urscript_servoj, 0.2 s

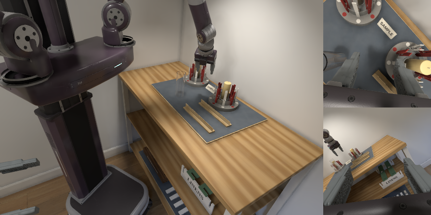R joints 79 56 45 74 -132 -89 -154, 259 -346 1019, 60 79 -7, 72 -58 -38, 94. L joints 36 19 54 81 -65 25 -60, 342 498 1008, -4 44 -90, 99 10 0, 63. Torso joints 855. Base. Camera 625 -408 1408, -42 70 -57, 85 52 2
servoj([1.3842, 0.9783, 0.7865, 1.2886, -2.3062, -1.5606, -2.6876]) # right
rq_move(0) # right
servoj([0.6286, 0.3330, 0.9500, 1.4215, -1.1321, 0.4323, -1.0478]) # left
rq_move(85) # left
set_torso([0.855])
set_base([0.000, 0.000, 0.0000])

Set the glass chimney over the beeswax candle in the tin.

servoj([0.6760, 0.1819, 1.0925, 1.4921, -1.2254, 0.4394, -0.8915]) # left
rq_move(80) # left
set_base([0.000, 0.000, 0.0001])
